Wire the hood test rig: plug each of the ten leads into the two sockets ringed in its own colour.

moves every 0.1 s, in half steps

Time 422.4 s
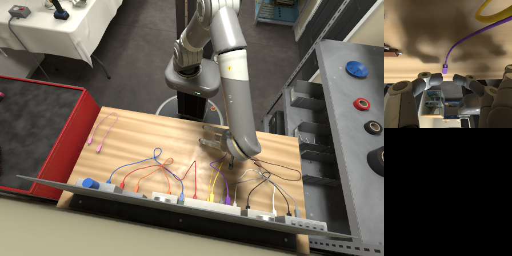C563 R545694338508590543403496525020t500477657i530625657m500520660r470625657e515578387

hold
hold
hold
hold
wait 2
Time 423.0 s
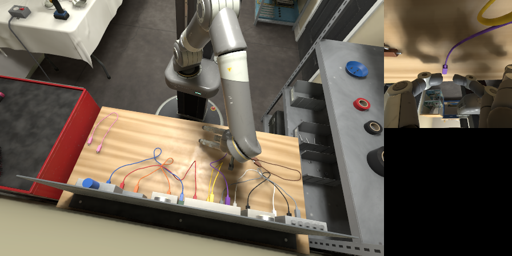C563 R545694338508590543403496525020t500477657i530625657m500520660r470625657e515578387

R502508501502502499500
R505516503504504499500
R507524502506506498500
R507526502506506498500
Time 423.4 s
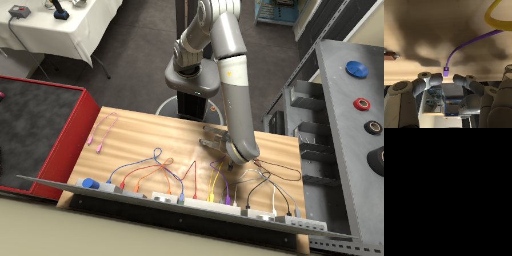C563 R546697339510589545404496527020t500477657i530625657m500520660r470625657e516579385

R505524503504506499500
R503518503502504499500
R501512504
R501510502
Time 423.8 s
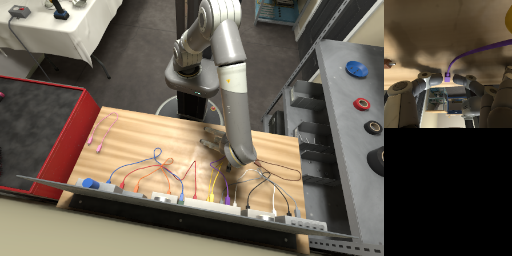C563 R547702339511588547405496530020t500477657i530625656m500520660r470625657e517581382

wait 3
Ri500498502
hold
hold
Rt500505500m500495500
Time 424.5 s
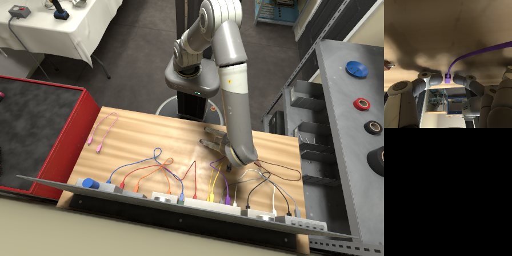C563 R547702339510588547405495530020t500477657i530626655m500520660r470625657e517582382

hold
Ri500498501m500495500
Rt500504500m500495500
R500502500m500495500
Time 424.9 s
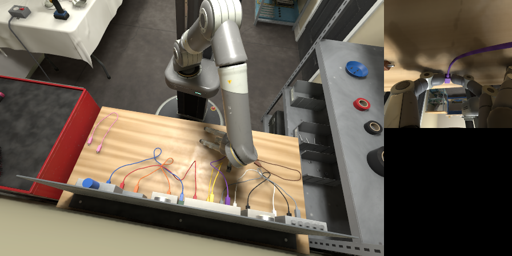C563 R547702339510588547405495530011t500481657i530626655m500516660r470625657e517582382

Rt500502499i500497503m500494497
Rt500510494i500496504m500482488r500496503
Rt500517488i500493506m500471478r500493506
Rt500519487i500493506m500469476r500492507
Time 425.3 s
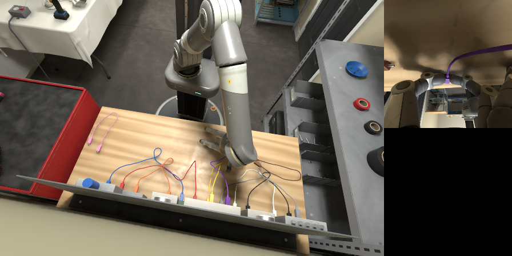C563 R547702339510588547405495530007t500483657i530626655m500513659r470621660e517582382

Rt500520487i500493506m500468477r500492506
Ri500493506r500492506
Rt500520487r500492506
Rr500492505
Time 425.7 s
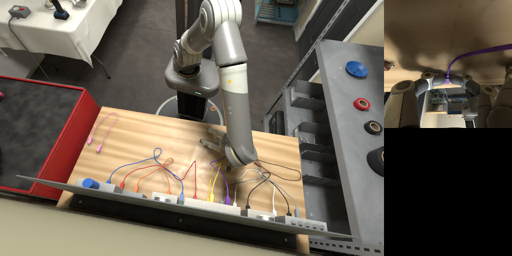C563 R546702339510588547405495530006t500483657i530625656m500513659r470612667e517582382

Ri500502498r500514488
Ri500503497r500513490
Ri500504496r500516487
Rr500507494
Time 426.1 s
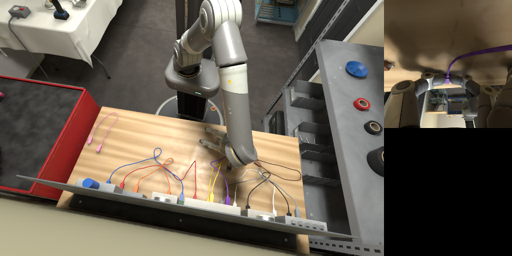C563 R547702339510588547405495530006t500483657i530628653m500513659r470623659e517582382

Ri500501500
Ri500498502
Ri500495505
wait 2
Ri500497502
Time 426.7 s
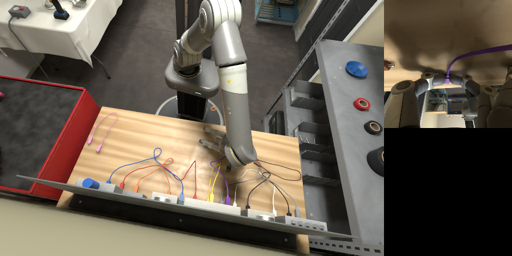C563 R547702339511588547405496530006t500483657i530628654m500513659r470626656e517582382

Ri500496503
Ri500495504
hold
R500488500i500496505
R502466499
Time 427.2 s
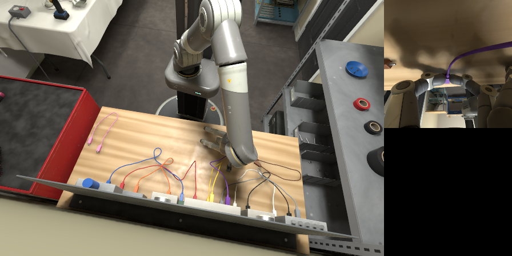C563 R547700339511588547405496530006t500483657i530624657m500513659r470626656e517581383

R503438497494512493500i500502499
R508414493482534489500
R512406490477548486500
R519412486478552481500
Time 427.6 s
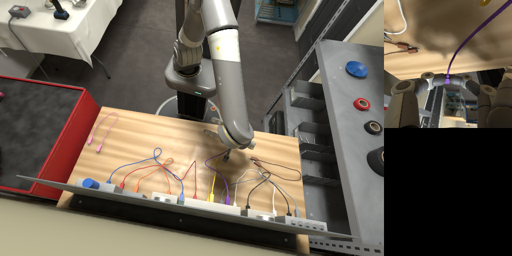C563 R550682337529591529416509554006t500483657i530626655m500513659r470626656e510571397

R527428478482552480500i500501499
R532442474488552479500
R536454473493552475500i500501499
R538464472497554474500
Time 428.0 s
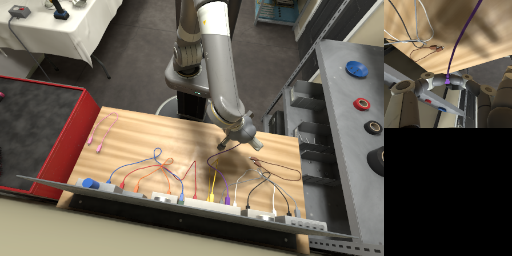C563 R558670331551586505448527581006t500483657i530627655m500513659r470626656e504565412

R538472472499554475500
R536480473503554474500
R530486473505552474500
R524488474507552475500
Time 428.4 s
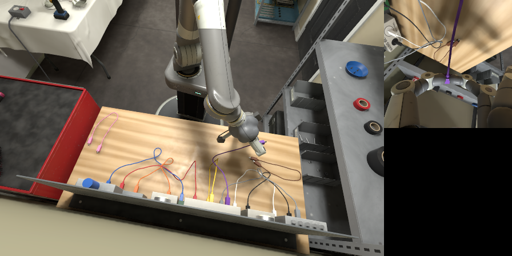C563 R565665324564575483490530595006t500483657i530627655m500513659r470626656e501564418

R521488477510554476500
R518488476510554476500
R514488477510554478500
R510490478510554478500
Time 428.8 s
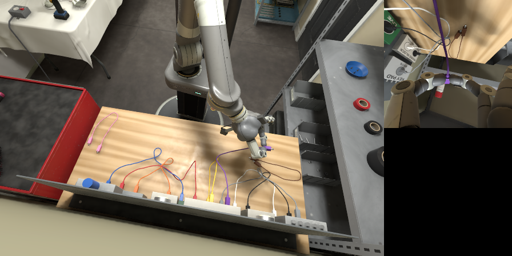C563 R569662318565566461535520592006t500483657i530627655m500513659r470626656e500563423

R508490479510554478500
R505490476511554480500
R503490476511554482500
R502488477514554483500
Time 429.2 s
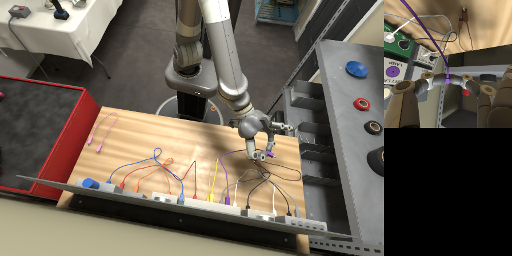C563 R569660312554561442571504570006t500483657i530627655m500513659r470626656e500562427

R499488475513554486500
R496488472511556487500
R492490473509558489500
R488488472507558494500
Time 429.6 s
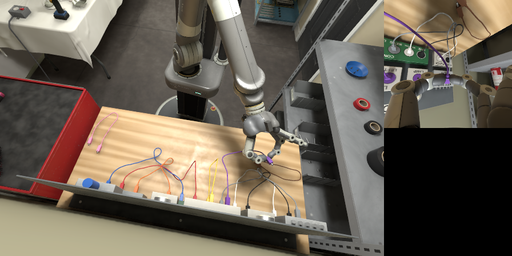C563 R567658306531563429594491533006t500483657i530627655m500513659r470626656e501562427

R487486468506554498500
R484488467509550502500
R482490466514544506500
R481492464521534508500
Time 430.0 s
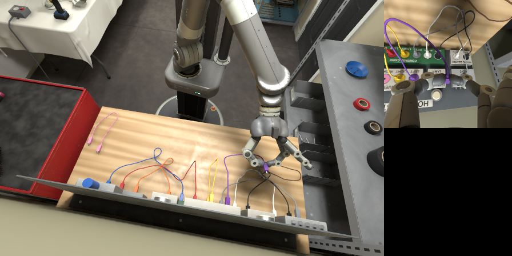C563 R563655299503570428600492497006t500483657i530627655m500513659r470626656e506563421

R481496462524524505500
R477500457526514503500
R476506445523506502500e519520444
R475516428521500500500
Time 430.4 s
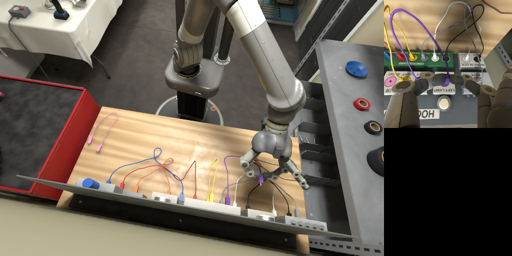C563 R558657288495582443599496486006t500483657i530627655m500513659r470626656e511567409

R477524428516496499500
R480526437510494499500
R490518459506494498500
hold
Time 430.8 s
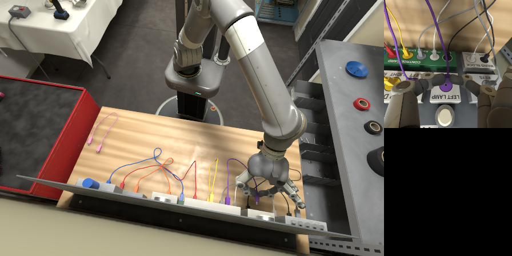C563 R555662277498587450599496489006t500483657i530627655m500513659r470626656e512573396

hold
R499498502
hold
hold
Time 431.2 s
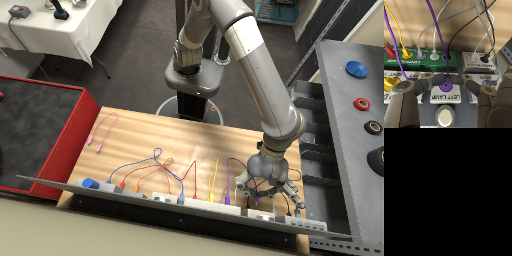C563 R554662277498586449599496489006t500483657i530627655m500513659r470626656e512573395

hold
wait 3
R500500492
R497500484
R497500482
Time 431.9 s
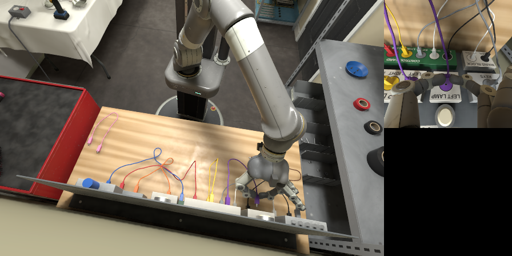C563 R554661275498586449599496489006t500483657i530627655m500513659r470626656e512573394

R496500485
R496498487
R497500488
R499500490
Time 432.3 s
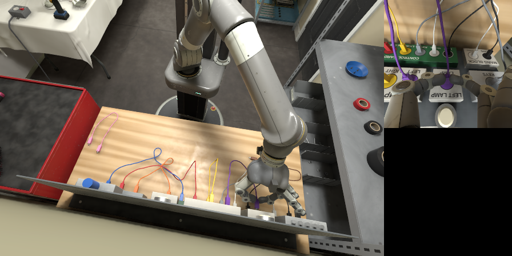C563 R554661272498586449599496489006t500483657i530627655m500513659r470626656e513575392

R499500490
R498502486
R497502482
R497502482
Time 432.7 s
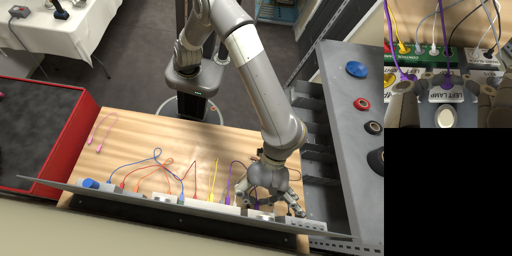C563 R553662271498586450599496489006t500483656i530627655m500513659r470626656e513575390

R496502480
R497504476
R497504476i500501499
hold
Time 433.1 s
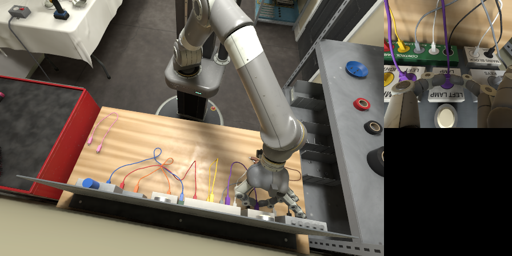C563 R553662269498586449599496490006t500483656i530627655m500513659r470627655e513576389

Rr500500499
R498502486r500501498
R500500494r500500499
R500500500r500501499
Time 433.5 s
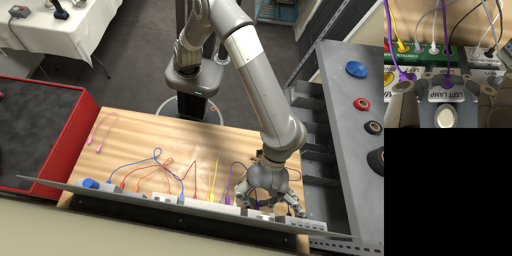C563 R553662270498586449599496490006t500483656i530627654m500513659r470626655e513576390

R501498504r500501500
R499498504
Rr500498502
Rr500498502
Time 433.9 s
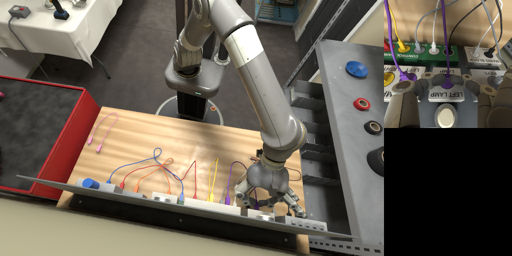C563 R553662270498586449599496490006t500483657i530627654m500513659r470627655e513575390

R501500504
Rt500501500i500497503m500487492r500498502
Rt500492502i500496503m500510501r500497503
Rt500491502i500496503m500512501
Ri500497502m500513501
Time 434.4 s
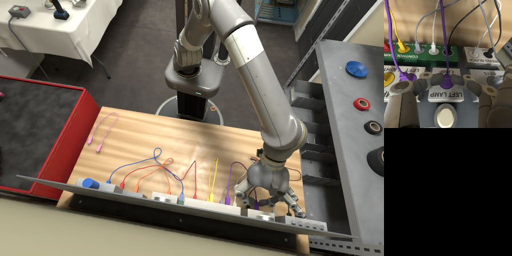C563 R554662270498586449599496490016t500478658i530624657m500518660r470625657e513575391

Rt500497500m500505500
Rt500501500m500499500r500500499
Rm500497500
Rt500502500i500500501m500497500r500501499
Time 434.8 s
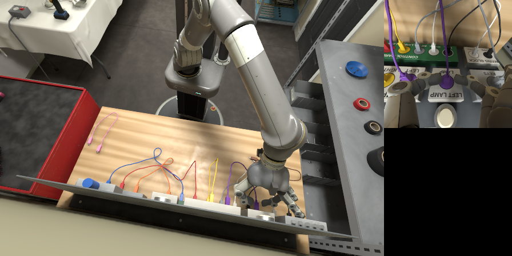C563 R554662270498586449599496489023t500476658i530623657m500522660r470622659e513575391

hold
Ri500501500
Rr500503496
Rr500503496
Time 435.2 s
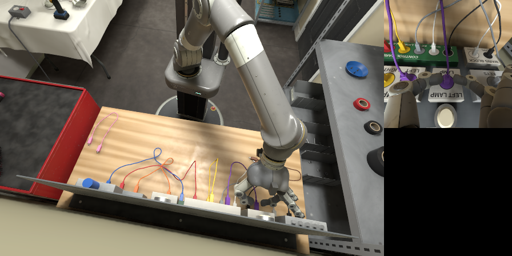C563 R554662270498586449599496490020t500477658i530624658m500521660r470622659e513575391

hold
R499498502i500501499r500504495
R502486520i500502498
R506472542501502502500
R512460569501504502500r500503497
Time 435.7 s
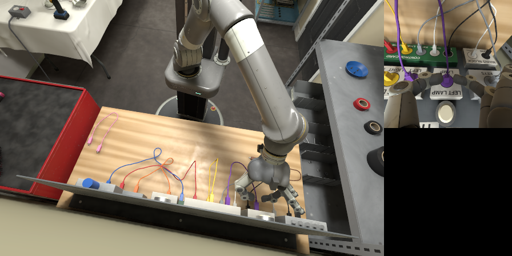C563 R554659275498586449599497489020t500477658i530623658m500521660r470621660e512573395

R513458588501510502500
R512472599499516502500
R509494602499524504500r500503497
R507522598500536506500r500503497
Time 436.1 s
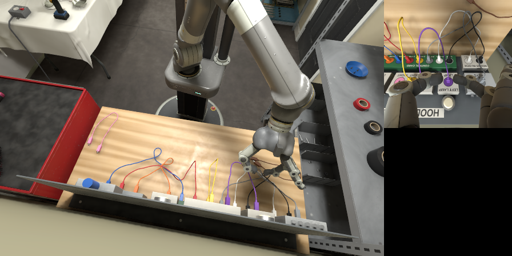C563 R556653296490585449597498478020t500477658i530623658m500521660r470620661e511567410

R508546591498544509500r500503497
R507558588499552511500r500503497
R507558588500556508500r500503497
R506554586500560508500r500506495
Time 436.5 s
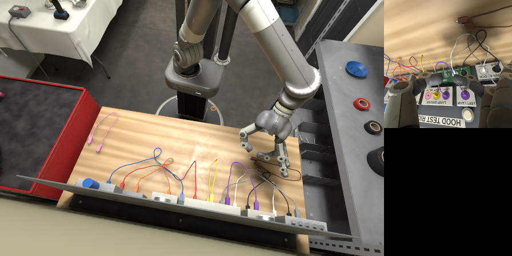C563 R557664316468584456583502444020t500477658i530623658m500521660r470618663e516567412

R505554584500562508500r500507494
R509552581500562508500
R506550579503562510500
R506550577503562510500
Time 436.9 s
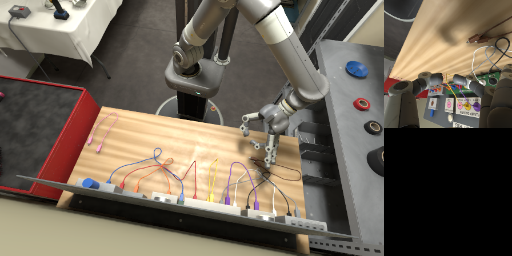C563 R558675335447581476548506412020t500477658i530623658m500521660r470624657e528572407

R507552573502560508500
R507548560504548505500
R504542543503534503500
R500524523502518501500
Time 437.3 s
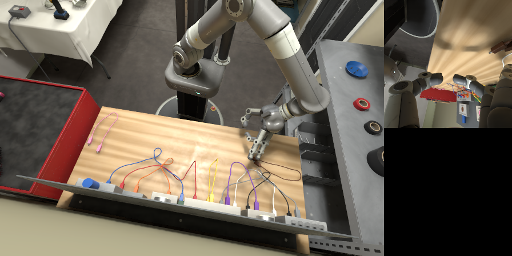C563 R559685348438579498513508401020t500477658i530623658m500521660r470625657e536578401

hold
R498500501500502500500
R500500500
hold
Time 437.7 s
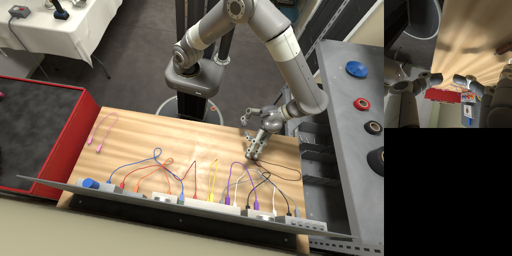C563 R559686349438578500510508401020t500477658i530623658m500521660r470625657e537579401

hold
hold
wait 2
R498508501
R500518500
